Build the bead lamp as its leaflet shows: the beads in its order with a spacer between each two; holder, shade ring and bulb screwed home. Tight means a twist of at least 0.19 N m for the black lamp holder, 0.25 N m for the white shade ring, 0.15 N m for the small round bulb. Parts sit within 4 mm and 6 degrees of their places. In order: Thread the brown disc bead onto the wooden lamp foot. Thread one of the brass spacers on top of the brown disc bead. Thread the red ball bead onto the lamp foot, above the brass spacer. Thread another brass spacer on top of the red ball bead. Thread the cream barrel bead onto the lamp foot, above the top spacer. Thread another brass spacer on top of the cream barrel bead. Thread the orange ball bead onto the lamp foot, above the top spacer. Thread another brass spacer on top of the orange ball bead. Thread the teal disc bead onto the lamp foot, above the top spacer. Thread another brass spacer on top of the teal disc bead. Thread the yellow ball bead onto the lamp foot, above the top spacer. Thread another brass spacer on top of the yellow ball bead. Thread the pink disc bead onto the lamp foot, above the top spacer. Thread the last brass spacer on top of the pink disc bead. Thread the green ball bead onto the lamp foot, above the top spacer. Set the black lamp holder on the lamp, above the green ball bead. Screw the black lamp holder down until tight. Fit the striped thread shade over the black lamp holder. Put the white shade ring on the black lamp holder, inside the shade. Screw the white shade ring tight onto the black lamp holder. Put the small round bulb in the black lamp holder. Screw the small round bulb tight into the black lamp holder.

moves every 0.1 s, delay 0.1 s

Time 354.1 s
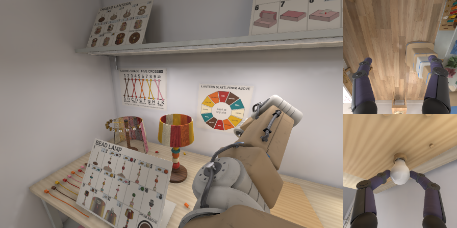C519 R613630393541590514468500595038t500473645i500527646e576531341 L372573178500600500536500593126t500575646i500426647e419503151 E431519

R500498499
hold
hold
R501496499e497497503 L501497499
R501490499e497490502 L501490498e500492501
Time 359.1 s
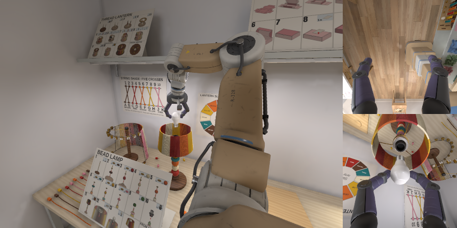C519 R506556409497590544400500494037t500473646i500527646e544494337 L372573179500600500536500593126t500575646i500426647e419503152 E431519

hold
R501504498
R501512498
R501520498
R501524498
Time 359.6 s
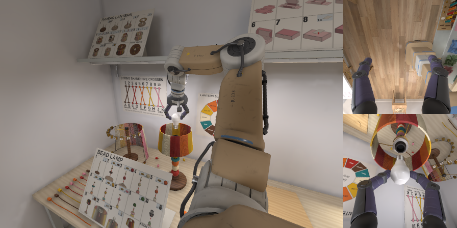C519 R506559409498590544400500494037t500473646i500527646e545495338 L372574179500600500536500593126t500575646i500426647e419503152 E431519

R501519499
R501511499
hold
hold
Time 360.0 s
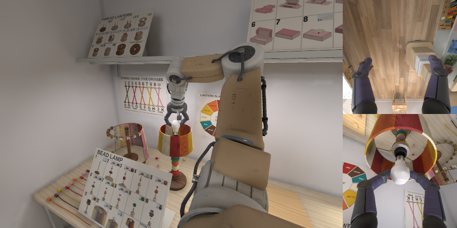C519 R506568409498590544400500494037t500473646i500527646e547499341 L372573179500600500536500593126t500575646i500426647e419503152 E431519

hold
R501498498
R501499498
R500501498
R499503498
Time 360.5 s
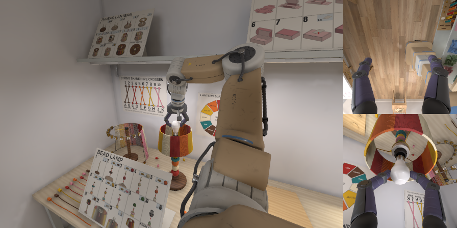C519 R506568409498590544400500494037t500473646i500527646e547499341 L372574179500600500536500593126t500575646i500426647e419503152 E431519

R500503498
R501503498
R501503498500500500500
R501504498
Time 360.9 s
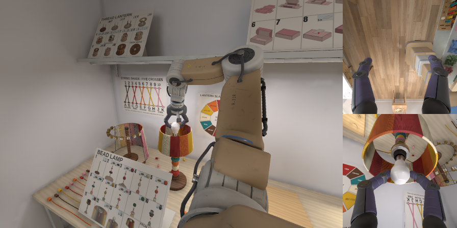C519 R506570409497590544400500494037t500473646i500527646e548500342 L372574179500600500536500593126t500575646i500426647e419503152 E431519

R501504498
R501504499
R501503499
R501503498
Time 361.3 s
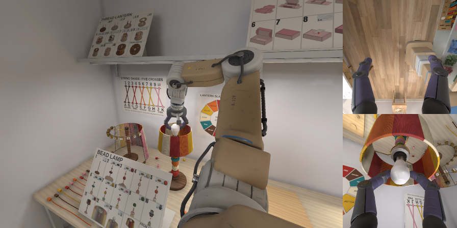C519 R506572409498590544400500494037t500473646i500527646e548501343 L372574179500600500536500593126t500575646i500426647e419503152 E431519

R501503498
R500503498
hold
R500498499
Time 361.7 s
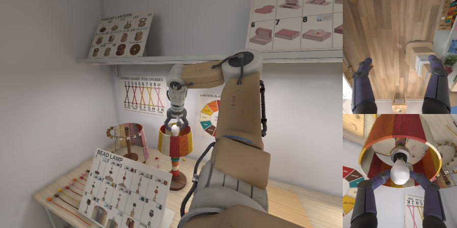C519 R506574409497590544400500494037t500473646i500527646e548502343 L371574179500600500536500593126t500575646i500426647e419503152 E431519

hold
hold
hold
hold
hold
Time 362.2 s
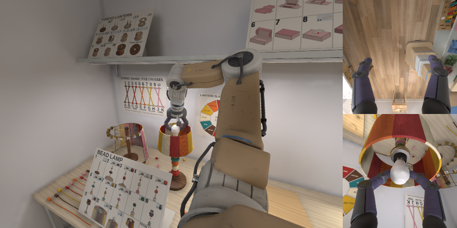C519 R506574409498590544400500494037t500473646i500527646e548501343 L371574179500600500536500593126t500575646i500426647e419503152 E431519

R500499498500508500500
R499499498500517500500
R498499499500525500500
R498499499500530500500i500479494
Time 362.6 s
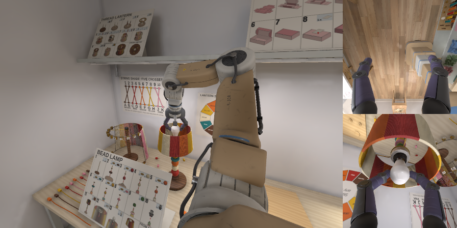C519 R505574409503590544400500506037t500473646i500527646e544501344 L371573179500600500536500593126t500575646i500426647e418503152 E431519

R498499499500533500500
R499499500500534500500
R499499500501533500500e452499501
R499498500501532500500
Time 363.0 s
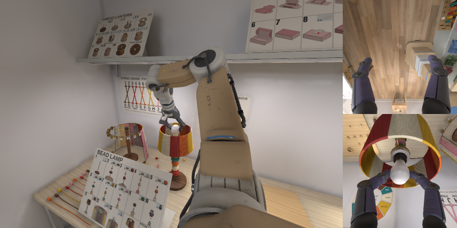C519 R505574409524590536417500556037t500473646i500527646e528500346 L371574179500600500536500593126t500575646i500426647e419503152 E431519

R500499500500533500500e449510501
R500499500500533500500
R501498500500532499500
R502499500501530500500
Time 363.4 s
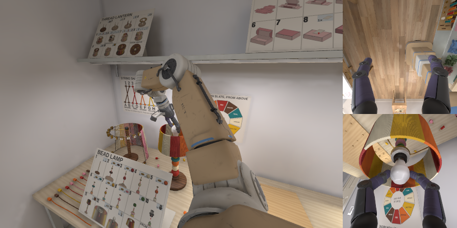C519 R505574409537590522448501585037t500473646i500527646e508504347 L372574179500600500536500593126t500575646i500426647e419503151 E431519

R501499500501518500500t500514496i500480494e467534505
R501499499501506500500
Ri500481494
Rt500514495
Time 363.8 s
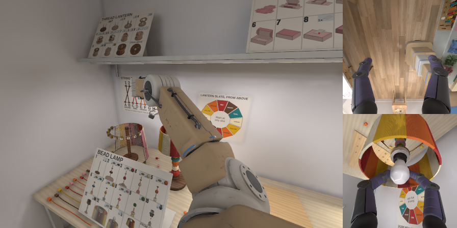C519 R505574409542590512474500597037t500473646i500527646e495515349 L372574179500600500536500593126t500575646i500426647e420503151 E431519

Rt500510497i500486496
Rt500503499i500495499
R501499498500499500500t500499500i500501500
R501498498500498500500t500497500i500503500
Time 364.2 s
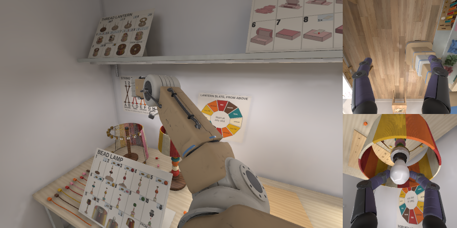C519 R505574409542590512474500596039t500472646i500527646e494515349 L372574179500600500536500593126t500575646i500426647e419503151 E431519

R502498498499496501500t500496500i500505500
R503498498498492506500t500493500i500508500e520482499
R504498497496486511500i500506500
R504497497493474514500t500497500
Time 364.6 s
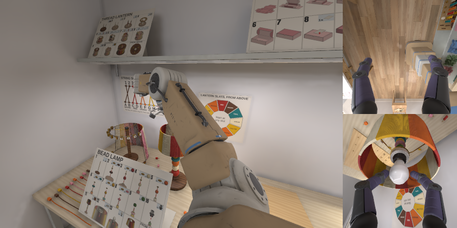C519 R506574409536592513465501594051t500466646i500533647e499511348 L372574179500600500536500593126t500575646i500426647e420503151 E431519

R504497498492464514500i500501500
R503498498490456512500
R502498499489452510500
R501498500487450508500
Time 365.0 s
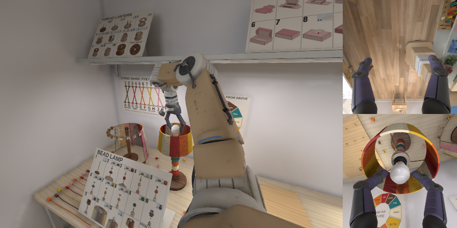C519 R506574409513598513426501567054t500464646i500535646e519503349 L372573179500600500536500593126t500575646i500426647e419503151 E431519

R502498500487450505500
R502498499492449502500
R501498498497448501500
R501497498500449500500
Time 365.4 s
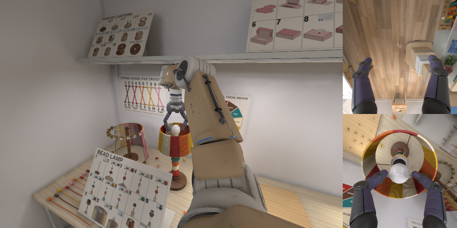C519 R506574409500600500401500488054t500464646i500535646e518504349 L372574178500600500536500593126t500575646i500426647e419503151 E431519

R501498498501449500500
R501498498501449500500
R501498499500449500500
R500498499500450500500
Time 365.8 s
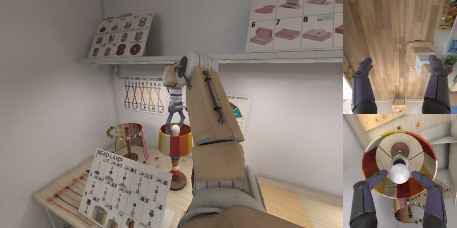C519 R506573409500600500438500422054t500464646i500535646e519501347 L372573179500600500536500593126t500575646i500426647e419503151 E431519

R501499498500450500500
R501498498500448501500
R501498498500449501500
R501498498501450500500
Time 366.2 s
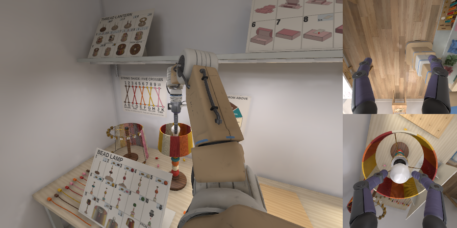C519 R506574409500600499508499400054t500464646i500535646e518499345 L372574179500600500536500593126t500575646i500426647e419503151 E431519

R501498499501449500500
R500498499500450501500
R500498499500450501500
R501498498500450500500
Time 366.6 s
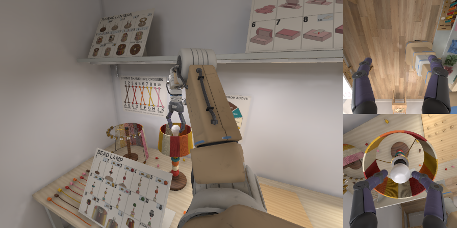C519 R506574409500600500575500434054t500464646i500535646e517498344 L372574179500600500536500593126t500575646i500426647e419503151 E431519

R501498498500449500500
R501498498500449500500
R501498498500450501500
R501498499500449501500
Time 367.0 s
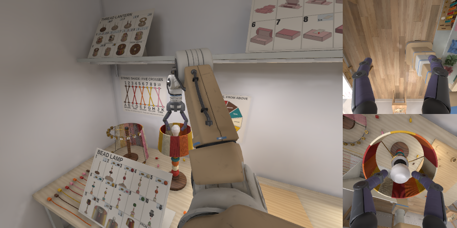C519 R506573409501600500600499495054t500464646i500535646e516498344 L372574179500600500536500593126t500575646i500426647e419503151 E431519

R501499499500452500500
R501499498500470500500e497507506
hold
hold
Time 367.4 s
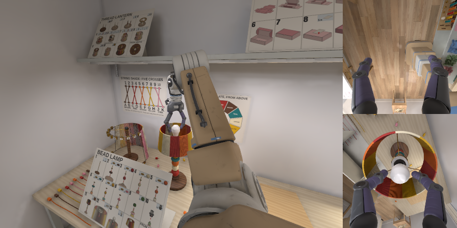C519 R506574409501600500583500556054t500464646i500535646e514500346 L372574179500600500536500593126t500575646i500426647e419503151 E431519

hold
R501498498500500500500t500506500i500494500
Rt500502500i500497500
Rt500508498i500489498
Rt500505500i500495500
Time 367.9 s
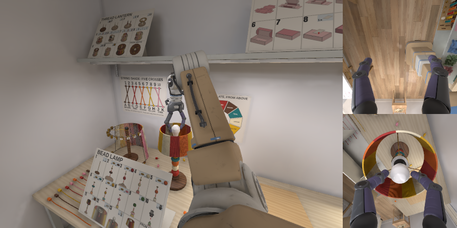C519 R506574409500600500583500556048t500467646i500532647e515501346 L372574179500600500536500593126t500575646i500426647e419503151 E431519

Ri500496500
Rt500499501i500500501
Rt500505499i500490498
Rt500512496i500481494
R500499499500502500500t500516495i500476492
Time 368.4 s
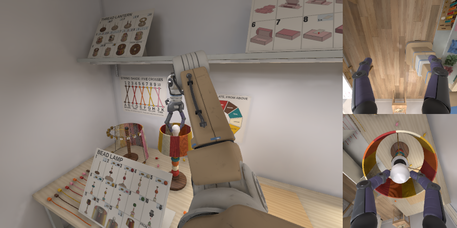C519 R506573409500600500583500556041t500471646i500529647e515501346 L372574179500600500536500593126t500575646i500426647e419503151 E431519

R500498499500512500500
R500498498501525500500t500516495i500476492
R500498498501537500500
R500498498500546501500
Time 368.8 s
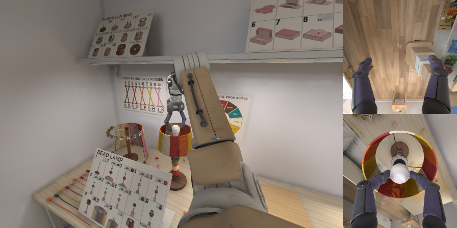C519 R506574409500600500589500545037t500473645i500526646e515500346 L372574179500600500536500593126t500575646i500426647e419503151 E431519

R501498498500550501500
R501499498500552500500
R500499498500552499500
R500498498500552500500
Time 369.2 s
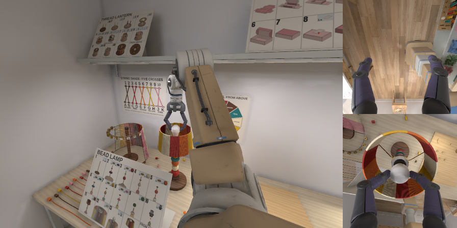C519 R506574409500600500595500470037t500473645i500527646e516499344 L372574179500600500536500593126t500575646i500426647e419503151 E431519

R500498498501551500500
R500499498501551500500
R500498498500551500500
R500498499500552500500
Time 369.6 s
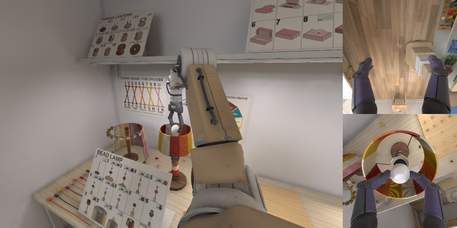C519 R506574409500600500548500412037t500473645i500527646e517498344 L372574179500600500536500593126t500575646i500426647e419503151 E431519

R500499499500551500500
R500499498500552500500
R500498498500551500500
R500498498500551500500
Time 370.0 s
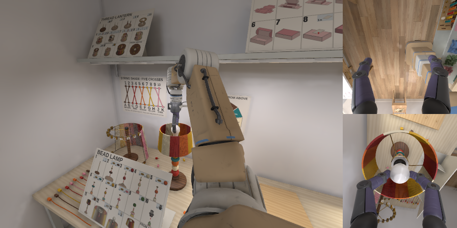C519 R506574409500600500472500404037t500473645i500526646e518499345 L372574179500600500536500593126t500575646i500426647e419503151 E431519

R500499498500551500500
R500499498500551500500
R500498498500552500500
R500499498500552500500
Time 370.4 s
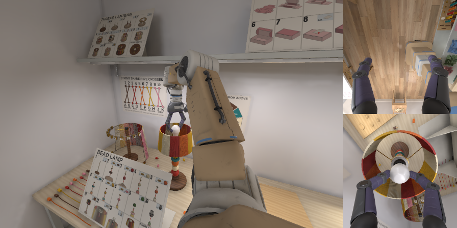C519 R506574409500600500414500450037t500473645i500526646e519501347 L371574178500600500536500593126t500575646i500426647e419503151 E431519

R501499498500551500500
R501498498500552500500
R501499498500551500500
R501499498500552500500
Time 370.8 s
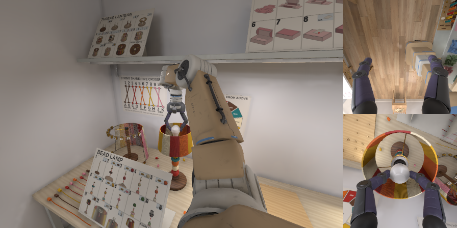C519 R506574409500600500403500524037t500473645i500526646e519504349 L372574178500600500536500593126t500575646i500426647e419503151 E431519

R501499498500551500500
R500499498500548500500e492508504
R500499498500530500500
hold
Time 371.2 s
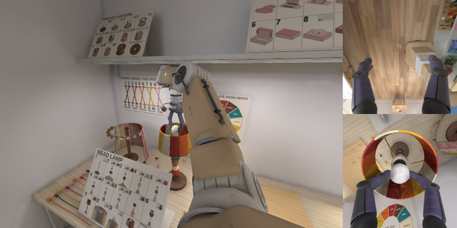C519 R506574409500600500446500584037t500473645i500526646e517508352 L372573178500600500536500593126t500575646i500426647e419503151 E431519

hold
hold
Rt500508498i500488497
Rt500501500i500499500
R501498498500498500500t500498500i500502500
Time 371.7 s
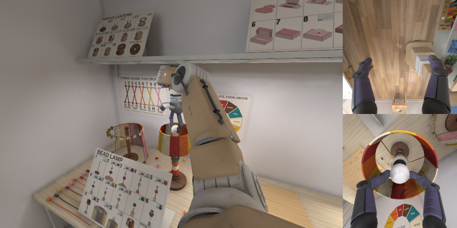C519 R506574409500600500454500589038t500472646i500527646e516508352 L372573178500600500536500593126t500575646i500426647e419503151 E431519

R501498498500496500500t500496500i500504500
R501499498500489500500t500493500i500507500
R501499498500479500500t500493500i500507500
R501498498500464500500t500496500i500505500
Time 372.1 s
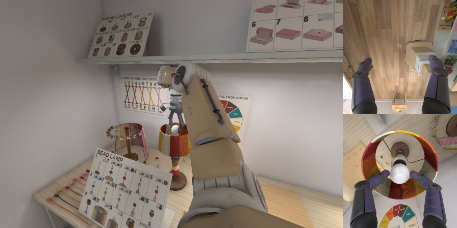C519 R506574409500600500443500582048t500467646i500532646e516507352 L372573179500600500536500593126t500575646i500426647e419503151 E431519

R501498498500452500500i500502500
R501498498500446501500
R501498498500446501500
R501498498500445500500
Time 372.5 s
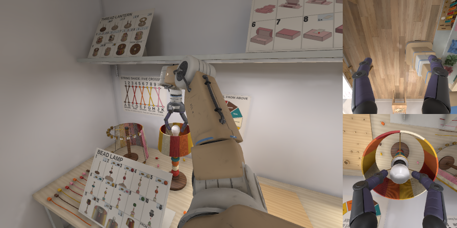C519 R506574409500600500406500535054t500464646i500535646e518504349 L372573178500600500536500593126t500575646i500426647e419503151 E431519

R501498498501446500500
R500498499501446500500
R500498499500446500500
R501498498500445500500
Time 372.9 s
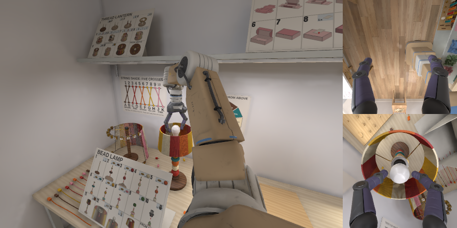C519 R506574409500600500415500447054t500464646i500535646e519501347 L372573179500600500536500593126t500575646i500426647e419503151 E431519

R501498498500445501500
R501498498500446501500
R501498499501446500500
R501498499501445500500
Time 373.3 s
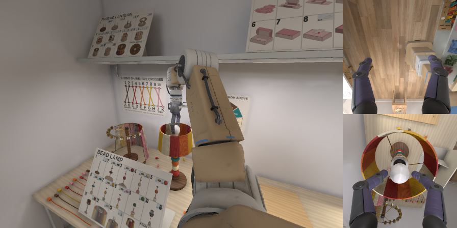C519 R506574409500600500481500402054t500464646i500535646e518499345 L372573179500600500536500593126t500575646i500426647e419503151 E431519

R501498498500445500500
R501498498500445500500
R501498498500445500500
R501498499500446501500
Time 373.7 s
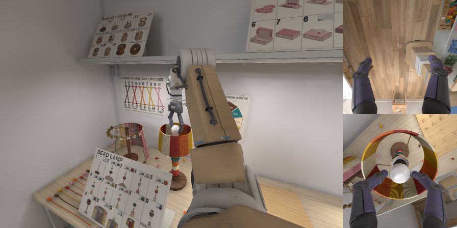C519 R506574409501600500560499420054t500464646i500535646e517498344 L372573179500600500536500593126t500575646i500426647e419503151 E431519

R501498499500450501500
R501499498500469500500
R500498498500490500500
hold
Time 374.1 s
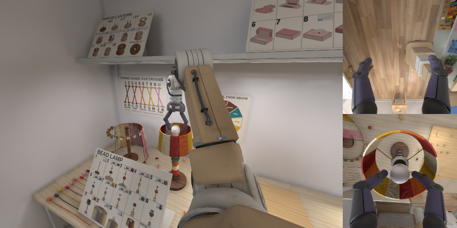C519 R506574409501600500594499466054t500464646i500535646e516499344 L372573179500600500536500593126t500575646i500426647e419503151 E431519

hold
Rt500505500i500495500
Rt500501500i500498500
Rt500507499i500490499
Rt500504500i500496500
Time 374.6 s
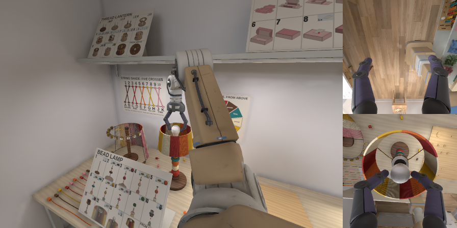C519 R506574409500600500594500466049t500467646i500532646e516499344 L372573179500600500536500593126t500575646i500426647e419503151 E431519

Ri500496500
Rt500503501i500502501
Rt500504500
Rt500502500i500496500
Rt500507498i500486497
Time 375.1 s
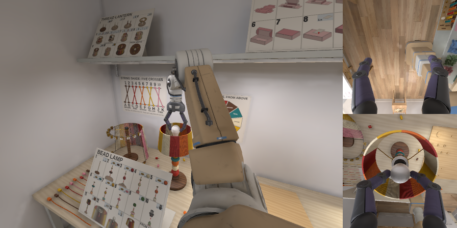C519 R506574409500600500594500466042t500472646i500530647e516499344 L372573179500600500536500593126t500575646i500426647e419503151 E431519

Rt500513496i500477493
R501499498500501500500t500515495i500476492
R501499498501512500500t500517495i500475492
R501498499501525500500
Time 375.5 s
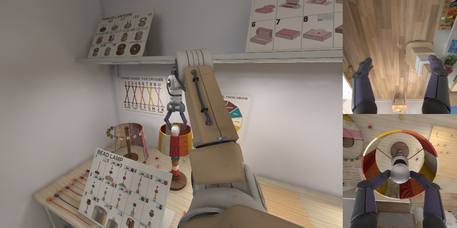C519 R506574409500600500593500463037t500473645i500527646e516499344 L372573179500600500536500593126t500575646i500426647e419503151 E431519

R501498499500538500500
R501499498500548500500
R501499498500551500500
R501499498500552500500
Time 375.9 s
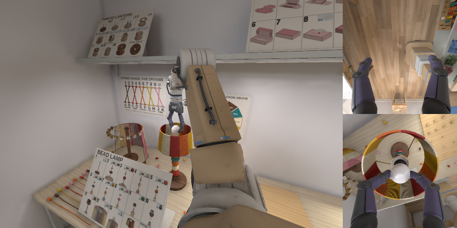C519 R506574409500600500563500423037t500474646i500527646e517498344 L372573179500600500536500593126t500575646i500426647e419503151 E431519

R501499498500552500500
R501499498500553500500
R500499498500553500500
R500499498500553500500
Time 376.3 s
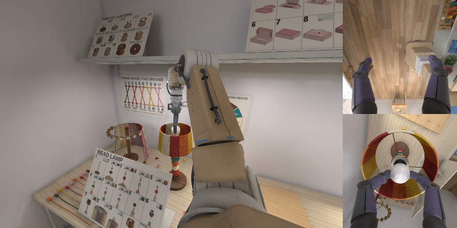C519 R506574409500600500480500402037t500474646i500527646e519499345 L372573179500600500536500593126t500575646i500426647e419503151 E431519

R500499498500552500500
R500499498500552499500
R500499498500552500500t500516495i500477492
R500499498500552500500
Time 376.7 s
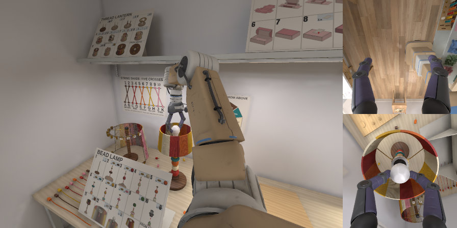C519 R506574409500600500417500445037t500473646i500527646e519500346 L372573179500600500536500593126t500575646i500426647e419503151 E431519

R500499498500553500500
R500499498500552500500e496507505
R500499498500551500500
R500499498500553500500
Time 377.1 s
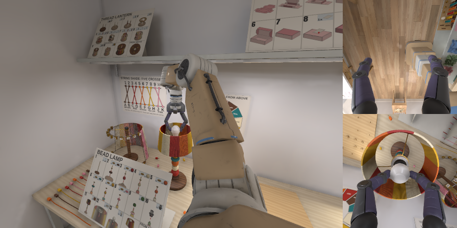C519 R506574409500600500402500520037t500473646i500527646e519503348 L372573178500600500536500593126t500575646i500426647e419503151 E431519

R500499498500553500500
R500499498500552501500
R500499498500552501500e494509506
R500499498500549500500e495505503
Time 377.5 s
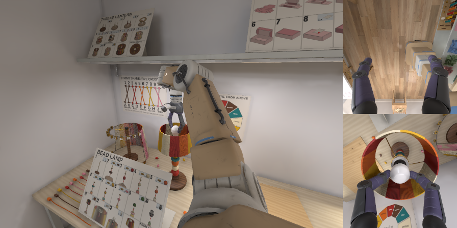C519 R506575409500600500445500583037t500473646i500527646e517507351 L372573178500600500536500593126t500575646i500426647e419503151 E431519

R500499498500532500500
hold
hold
hold
